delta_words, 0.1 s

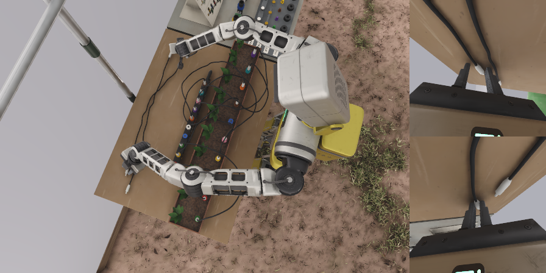R -133 1117 707, -19 81 55, -98 -10 -19, 11. L -363 1117 74, -50 81 -30, 63 10 -77, 35. Base. Camera 1135, 0 98 20, 100 0 0

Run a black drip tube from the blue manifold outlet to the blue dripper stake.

R down 3 tipaway 0 close 10 L left 1 down 1 near 1 tipaway 0 open 1 B500500500
